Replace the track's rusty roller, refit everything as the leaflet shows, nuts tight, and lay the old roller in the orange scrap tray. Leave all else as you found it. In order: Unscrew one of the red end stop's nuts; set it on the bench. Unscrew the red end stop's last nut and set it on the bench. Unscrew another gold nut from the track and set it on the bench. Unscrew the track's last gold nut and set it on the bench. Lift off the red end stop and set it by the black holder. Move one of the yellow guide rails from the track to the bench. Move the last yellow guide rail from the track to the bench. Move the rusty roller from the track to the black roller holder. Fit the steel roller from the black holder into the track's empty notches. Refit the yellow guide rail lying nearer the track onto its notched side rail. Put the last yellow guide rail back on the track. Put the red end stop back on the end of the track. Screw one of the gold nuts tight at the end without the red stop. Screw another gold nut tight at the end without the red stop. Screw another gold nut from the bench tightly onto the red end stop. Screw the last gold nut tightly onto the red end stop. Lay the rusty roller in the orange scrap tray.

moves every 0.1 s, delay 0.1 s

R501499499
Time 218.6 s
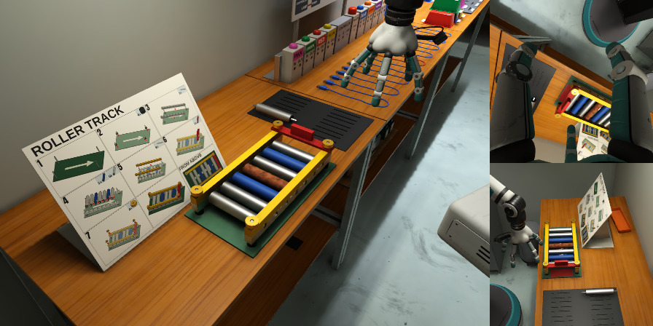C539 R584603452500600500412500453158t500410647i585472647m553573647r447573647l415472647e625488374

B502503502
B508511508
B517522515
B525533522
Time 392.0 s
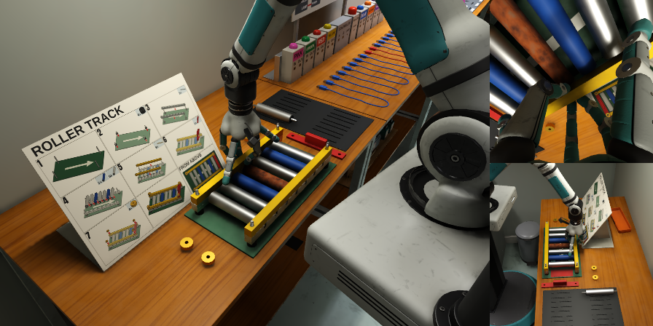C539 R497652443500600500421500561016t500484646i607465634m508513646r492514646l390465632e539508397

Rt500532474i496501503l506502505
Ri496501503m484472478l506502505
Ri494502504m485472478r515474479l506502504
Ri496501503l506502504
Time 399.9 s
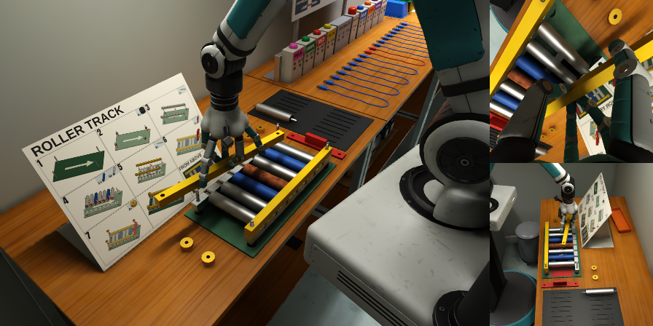C539 R486634413498600497437501577015t500483646i589471645m509512646r491512645l411471645e544495376

R484499449499510500500
R483499449499510500500
R483498450499511500500
R483498450499511500500
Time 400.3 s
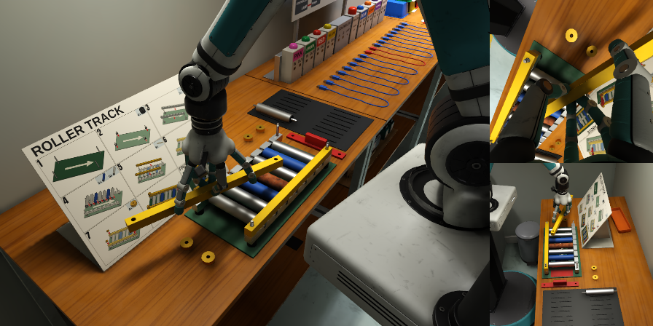C539 R479634391498600498450501586015t500483646i589471645m509512646r491512645l411471645e541494367

R484498450499510500500t500534472m495470481r504473483
R484499450499510500500
R483499450499510500500
R483499450499510500500
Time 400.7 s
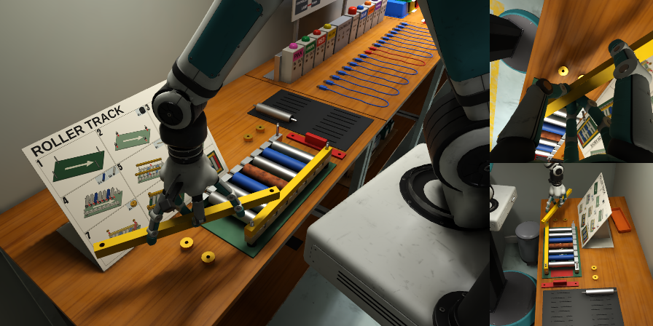C539 R472634369499600497464502593015t500483646i589471645m509512646r491512645l411471645e538494359

R483498450499511501500
R484498450499511501500
R484503451499510500500
R485511453499509500500
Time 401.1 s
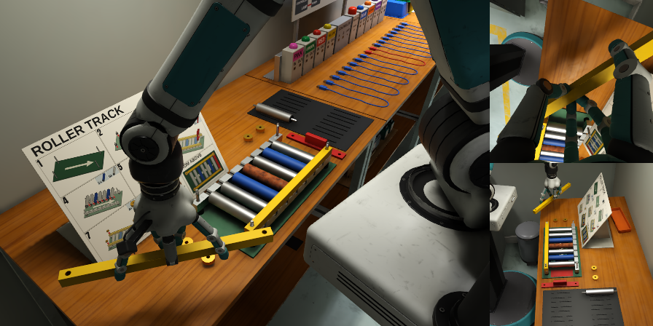C539 R463635345498600497481502598015t500483646i589471645m509512646r491512645l411471645e534496350

R488524464500507500500
R493537479501504499500
R498544492501502499500
R500543498501501499500m496470481r503473483
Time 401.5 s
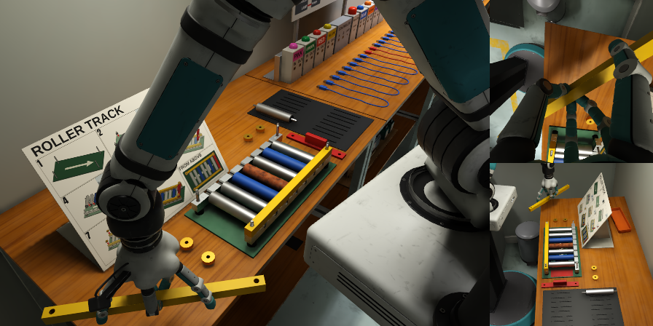C539 R461649337500600499486501599015t500483646i589471645m509512646r491512645l411471645e522505345

R501535501
R501524501
R502516501
R501511500
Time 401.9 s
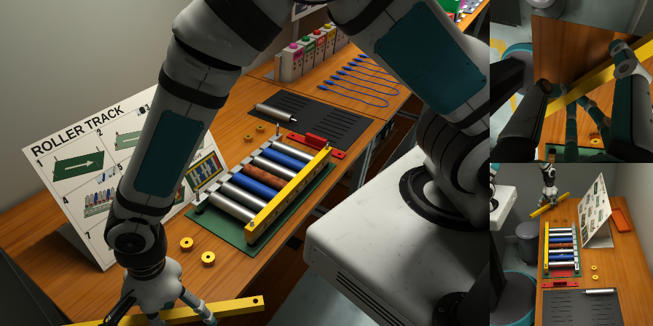C539 R461661337500600500487500599015t500483646i589471645m509512646r491512645l411471645e515512344

R501507500
hold
hold
Rt500527480m494477486r505479487
Rt500510495m498492497r501493497
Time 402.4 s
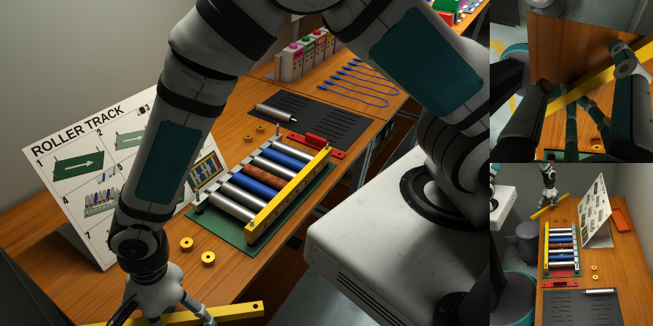C539 R460663337500600500487500599018t500481646i589471645m508513646r491513646l411471645e513513343

Rt500499500m501500500r499500500
Rm501500500r499500500
Rm501500500r499500500
Rt500500499m501500499r499500499
Rt500498500i502500499m503502500r497502500l498500499
Rt500493500i509497496m507507500r494507500l491497495
Rt500490500i513496493m509510500r492509501l487496492
Rt500493500i516495490m506507500r495506501l487496492
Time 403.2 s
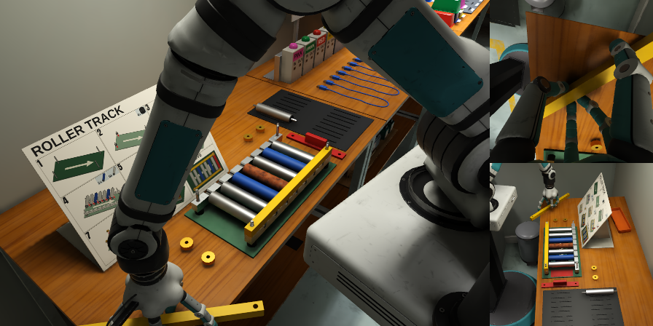C539 R460664337500600500487500599028t500476646i594470643m513517646r487517646l406470643e513514343

Rt500498501i513496491m502503501r498503501l488496492
Ri511496491l491497494
Rt500502500l492497494
Ri504498496l494498495
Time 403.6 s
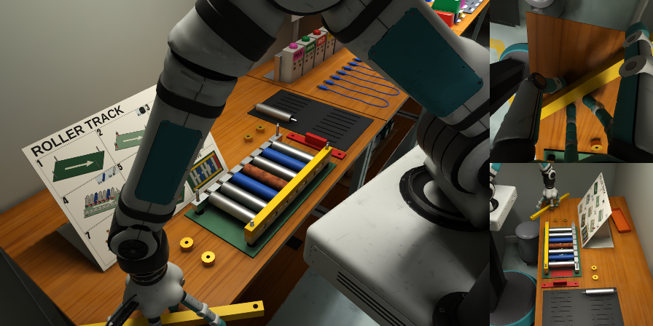C539 R460663337500600500487500599039t500472647i610464631m516522647r484522647l391464632e513514344

hold
Ri502500499
hold
R501494500
R501486500
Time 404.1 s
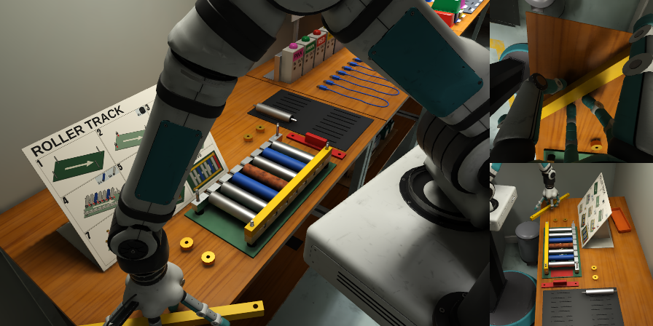C539 R460663337500600500487500599038t500473646i613463629m516522647r484522647l388463630e514513344

R501474500
R503464501
R507459507500498500500
R514461514500496500500
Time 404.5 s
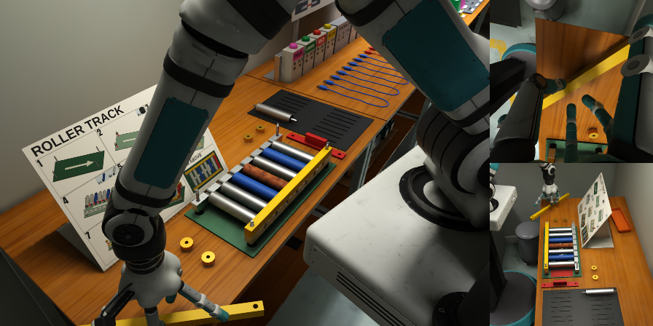C539 R461651337500600500486500599038t500473646i613464629m516522647r484522647l388463630e522505345

R524474525500493500500
R532488535500490499500
R535495540501489499500
R535496541501489500500
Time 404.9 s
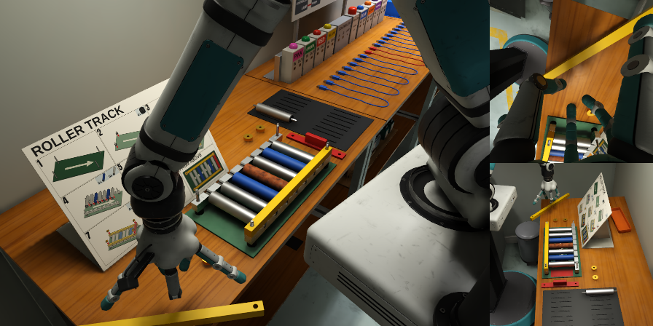C539 R473642352500600500473500596038t500473646i613464629m516522647r484522647l388463630e533497352

R536496540500489500500
R536496540500489500500
R537496540501489500500
R537497540501489499500
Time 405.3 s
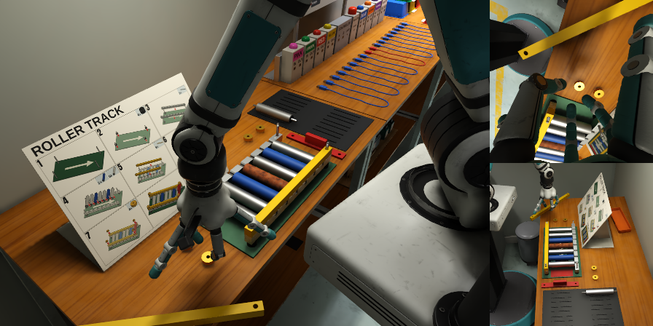C539 R486641367499600499459501591038t500473646i613464629m516522647r484522647l388463630e543492359

R536497540501489499500
R535496540501489500500
R536496540501489500500
R537496540501489499500
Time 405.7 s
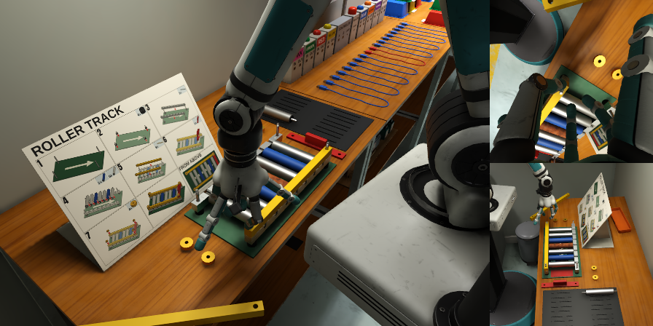C539 R503639386499600499443500582038t500473646i613464629m516522647r484522647l388463630e551490364

R536496541501489499500
R536496541500489499500
R536496541501489500500
R535497540501489500500
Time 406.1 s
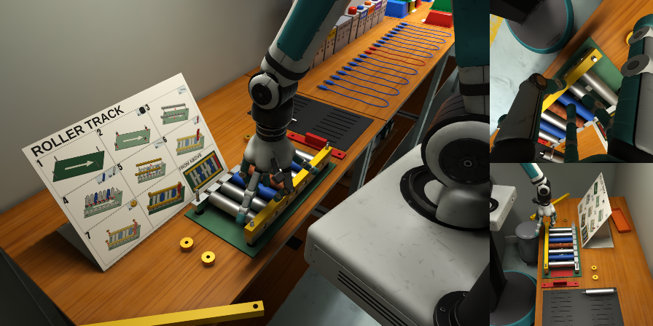C539 R518638404499600499430500571038t500473646i613464629m516522647r484522647l388463630e558488369

R533500536501490499500
R528503532501491499500
R518507521501494499500
R509509511
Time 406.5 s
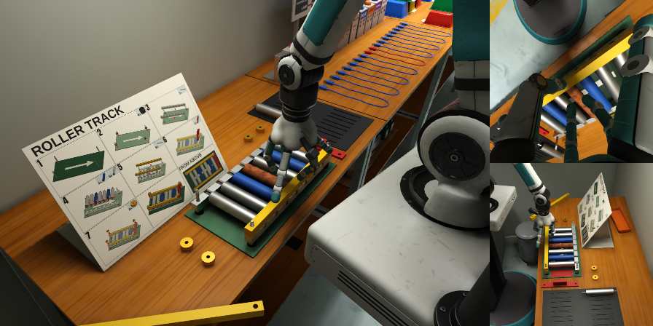C539 R529639416499600499422500562038t500473646i613464629m516522647r484522647l388463629e561489375

R503507503
hold
hold
R501499500
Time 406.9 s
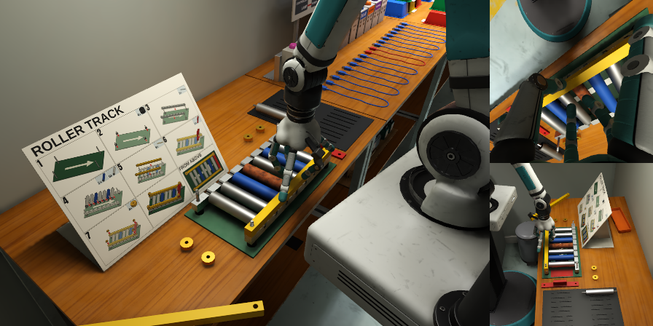C539 R530641417500600500421500561038t500473646i613464629m516522647r484522647l388463629e560490377

hold
hold
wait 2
R501506500
R501513501
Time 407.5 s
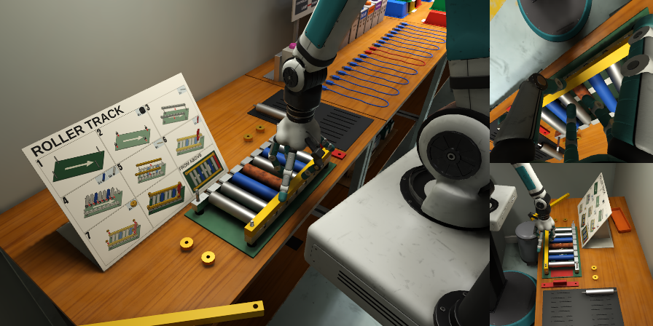C539 R530642418500600500421500562038t500473646i613464629m516522647r484522647l388463629e559491378

R501519501
R501520501
R502517500
R501512500
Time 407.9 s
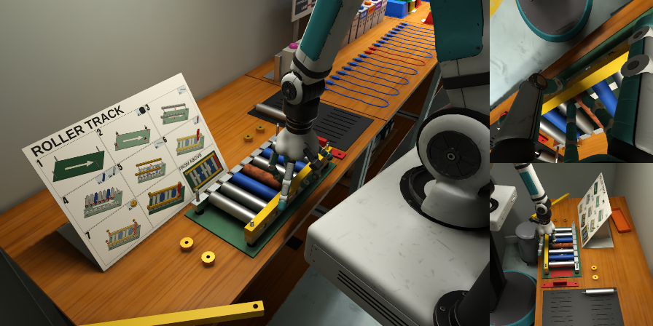C539 R530650418501600500421501562038t500473646i613464629m516522647r484522647l388463629e554495385

R501506500
hold
hold
hold
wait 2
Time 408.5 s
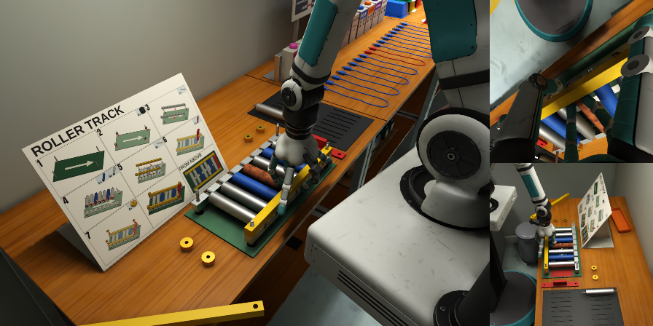C539 R530652418500600500421500562038t500473646i613464629m516522647r484522647l388463629e553495386

Rt500503500m497496499r502497500
Rt500505500m496495499r503496500
Rr503496500
Rt500505500m497496500r503496500
Rt500505500m497497500r503496500
Rm497497500r503496500
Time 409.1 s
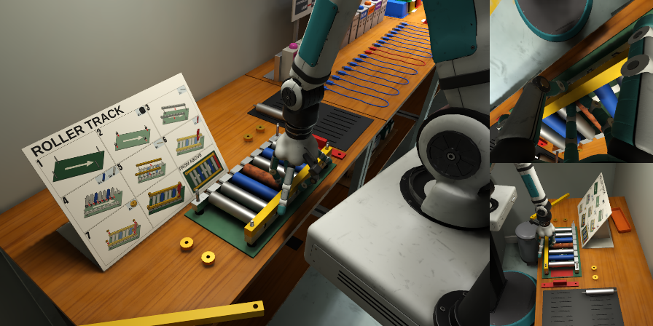C539 R530652418500600500421500562025t500480646i613464629m512516647r488517647l388463629e553495386

Rt500505500m497496500r503496500
Rt500499500m497496500r503495500
Rm498498500r501499500
Rt500514492i498500501m493490493r508489493l501500501
